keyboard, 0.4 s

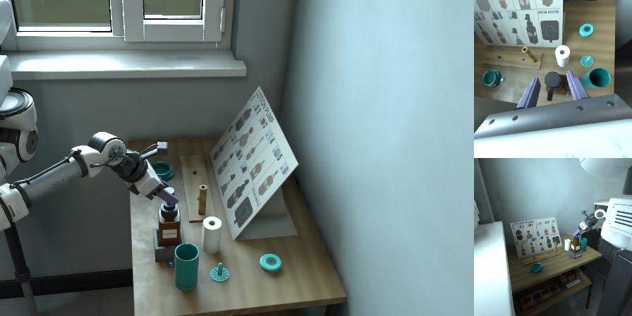R -104 827 961, 56 77 31, 48 0 -88, 52. Base. Camera 1034, 5 59 81, 100 -8 0

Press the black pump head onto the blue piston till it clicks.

> d1 r15
